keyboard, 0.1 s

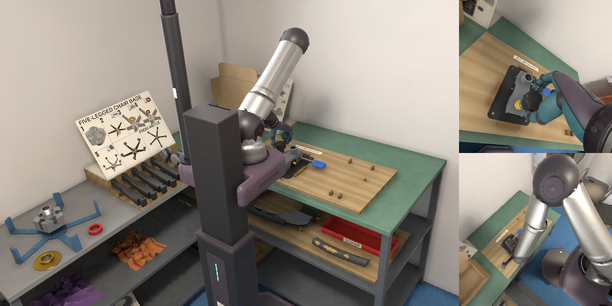R 144 917 1667, 0 100 -1, 79 0 61, 54, tips 15 12 124, 24 81 125, 6 81 125, -10 41 65, -22 39 59. Base. Camera 1853, -5 49 87, 100 9 0

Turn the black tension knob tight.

> a1 q11 x1
